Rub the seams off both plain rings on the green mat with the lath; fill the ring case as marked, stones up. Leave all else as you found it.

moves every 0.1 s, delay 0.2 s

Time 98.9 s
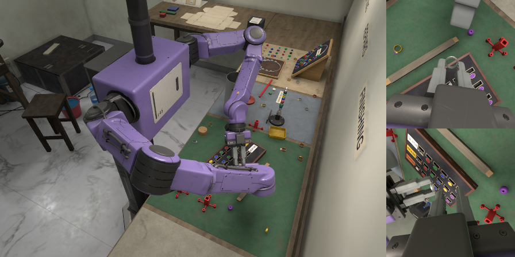C545 R546695390496577564505564423021e480609333 L545701405508576435401500489020e564623513

R496511517
R498510512
R499506507
R499503503
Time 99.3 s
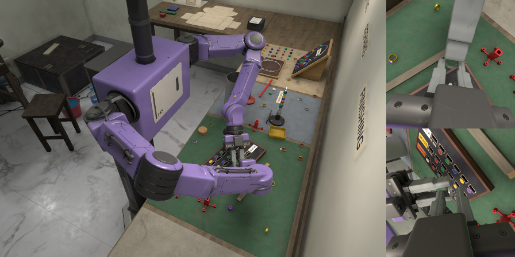C545 R544697398492571570509570430021e481614333 L544701401509571430401500488020e564628513

R499501501500500500479
L499500500
hold
hold
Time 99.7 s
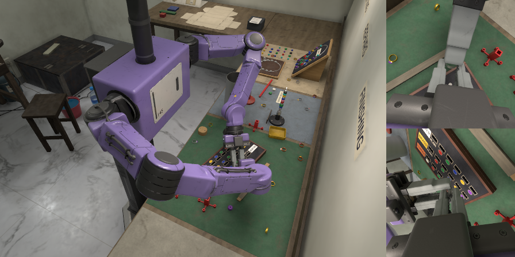C545 R544698399492571570509571430005e482615333 L544701401509571430401500488020e564629513

hold
hold
L500500500500500500518
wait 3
R500498498 L499500503
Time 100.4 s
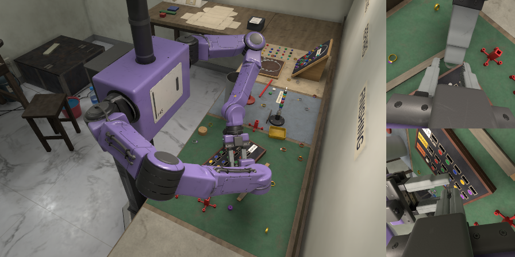C545 R544698399492571570509571430006e482615333 L544701401509571430401500488038e564629513

R501494494 L499500509
R502491491500499499500 L499500514500501500500
R503491491499497496500 L501500515501502500500
R506495494496491490500 L505502513503504499500
R509501497493483483500 L511504510507507497500
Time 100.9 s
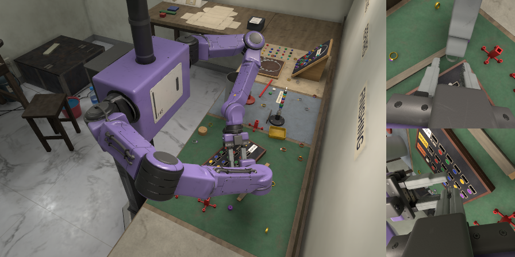C545 R544696397492571570509571430006e481614333 L544701404509571430401500488038e564629515

R512507501490474476500e508500507 L517507509510510496500
R515510503488467471500e511503509 L522507509512513495500
R517512504486463469500 L524508510512515495507
R518512504485460469500 L525507510513516495500e498452471
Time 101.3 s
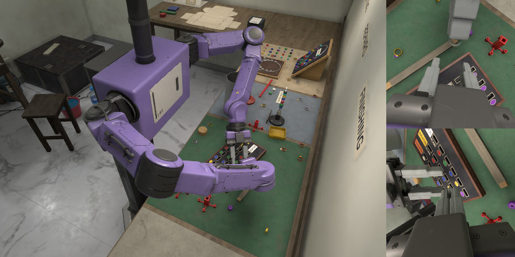C545 R546696396493576564532563429006e482613334 L546702408506575434400503495038e564623516

R518512503484458471500 L526507511513516496500
R518511503483456473500 L528506510512516495500
R518511503483455476500 L529506510512516495500
R518511504482454478500 L528506509511517496500
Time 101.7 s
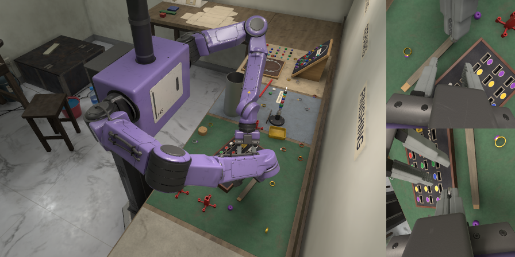C545 R552700397496588548578533446006e487614338 L554705411499583445401508514045e563608507

R518511504482453481500 L526507510512518498500
R518510504481453483500e516503522 L525507511511518499500
R518510503481452486500e516506523 L524507511511519499500
R517510503481452488500e516507524 L524507511511519500500
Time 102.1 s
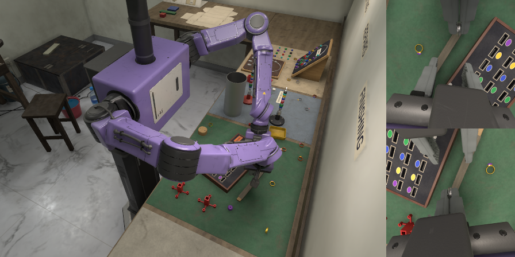C545 R558704398500596528600502491006e493613345 L564707414494590457406510533045e563605503

R516509502481453491500e516506526 L523507510510518500500
R516508503481456494500e515507527 L522506509509516501500
R513509503484464496500 L518507508507514500500
R510510502488474498500 L513509506505510500500
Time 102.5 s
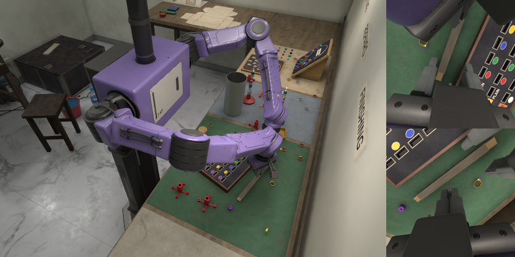C545 R564707399504600508588492546006e498616353 L572710418487595471415505553045e565612502

R506514501493484499500 L508513504503506500500
R502519499 L504519501
R500520500 L502519500
R500516499 L500516500
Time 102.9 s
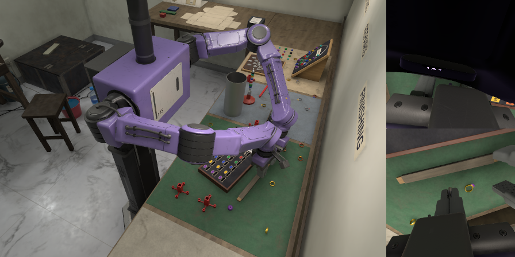C545 R568711400507600494567500574006e502618360 L577713420483596479423500564045e565615499

R500510500 L500510500
hold
hold
L500500500
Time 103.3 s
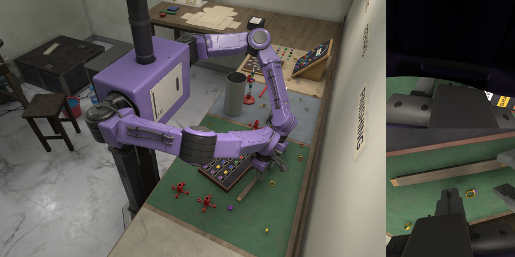C545 R568716400507600493565500576006e503622361 L578718420483596480424500565045e566618497

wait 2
R500501501 L500501500501500500500
R500503501 L500502501
R500508501500500499500 L500507501
R500512501 L500512501
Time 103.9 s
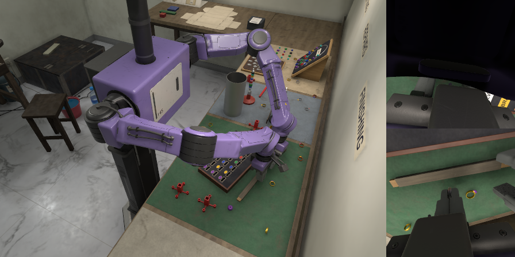C545 R568717400507600494565500576006e503622362 L578719420483596480424500565045e566619497

R499516501 L500517500500501499500
R500518500 L500520500
R500516500e501513502 L499518500e500508496
R500511500 L500513500500500500500e500508498
